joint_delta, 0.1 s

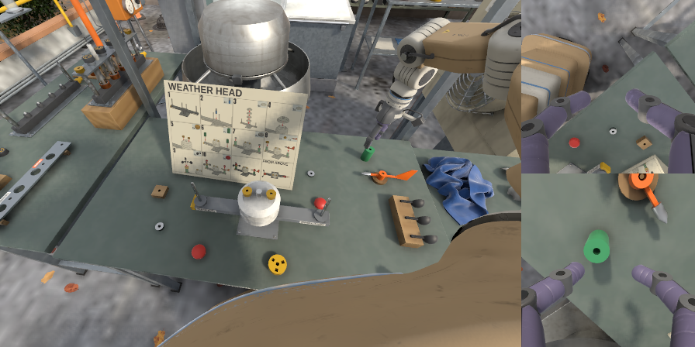R joints 97 51 -127 51 -68 23 -18, 412 -563 99, -1 1 -100, -36 93 1, 45, tips 0 -31 146, 0 31 146. L joints 146 58 -137 117 -81 25 -20, 318 412 267, 0 0 -100, 94 34 0, 33, tips 0 25 146, 0 -24 146. Torso joints 599. Base. Camera 85 -28 600, 55 -22 -81, -37 -93 0

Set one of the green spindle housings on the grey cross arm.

R470469491407506542458501t500499500 L500500500500500500500501 B500500500
